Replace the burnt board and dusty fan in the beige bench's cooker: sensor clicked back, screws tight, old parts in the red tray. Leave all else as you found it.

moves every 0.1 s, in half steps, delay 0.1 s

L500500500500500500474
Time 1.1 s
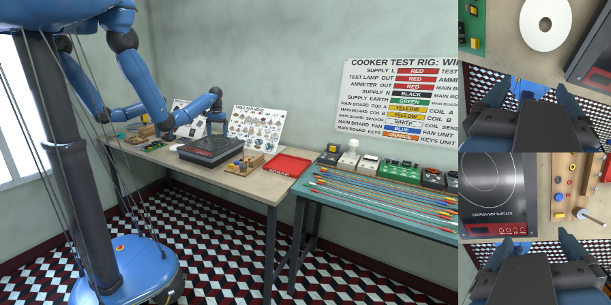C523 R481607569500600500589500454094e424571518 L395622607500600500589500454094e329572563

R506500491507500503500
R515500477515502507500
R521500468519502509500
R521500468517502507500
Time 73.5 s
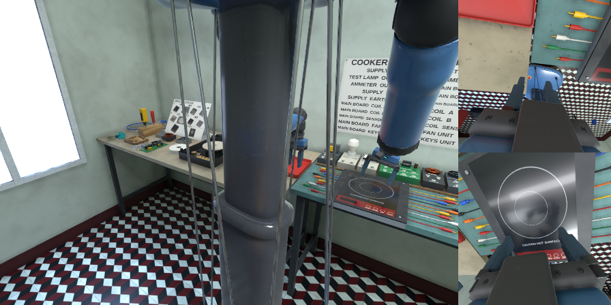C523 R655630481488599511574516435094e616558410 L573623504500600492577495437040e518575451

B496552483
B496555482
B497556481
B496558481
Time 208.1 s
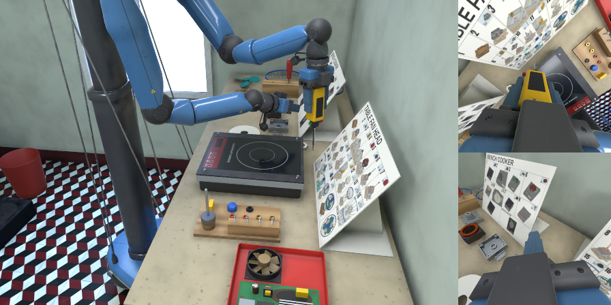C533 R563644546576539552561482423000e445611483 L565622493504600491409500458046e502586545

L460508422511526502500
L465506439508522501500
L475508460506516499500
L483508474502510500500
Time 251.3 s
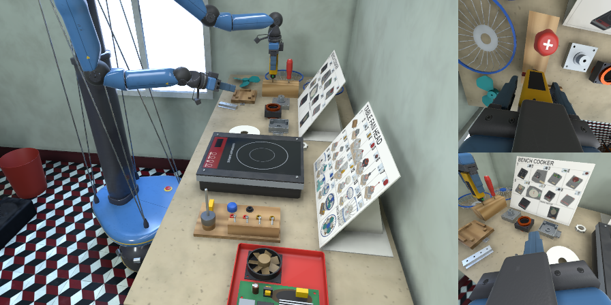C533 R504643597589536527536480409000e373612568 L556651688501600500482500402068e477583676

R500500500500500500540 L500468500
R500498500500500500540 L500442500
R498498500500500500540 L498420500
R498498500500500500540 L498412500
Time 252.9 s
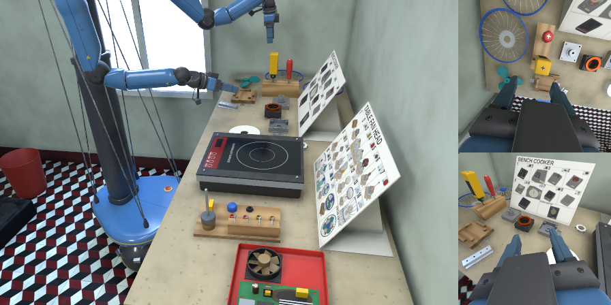C533 R504643597589536527536480409060e373612568 L552618693509600501482503402068e473587678

hold
hold
hold
hold
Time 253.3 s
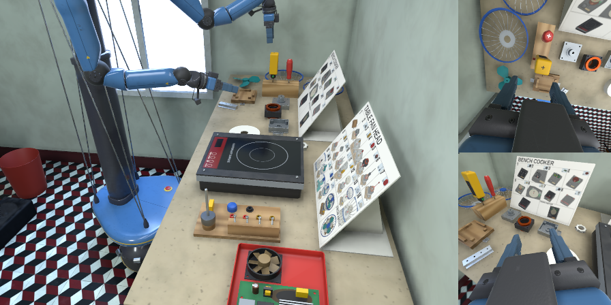C533 R504643597589536527536480409060e373612568 L552618693509600501482503402068e473587678

hold
hold
hold
hold
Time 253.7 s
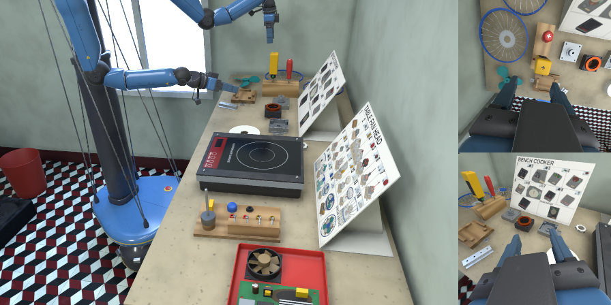C533 R504643597589536527536480409060e373612568 L552618693509600501482503402068e473587678

hold
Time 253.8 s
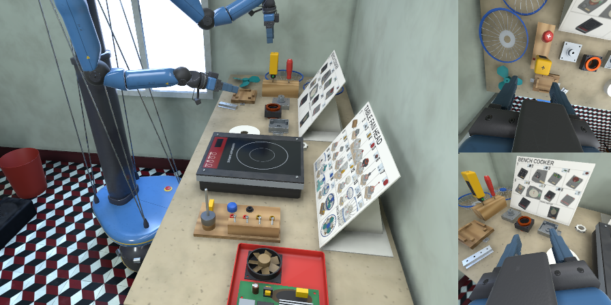C533 R504643597589536527536480409060e373612568 L552618693509600501482503402068e473587678

hold
L500500500
done
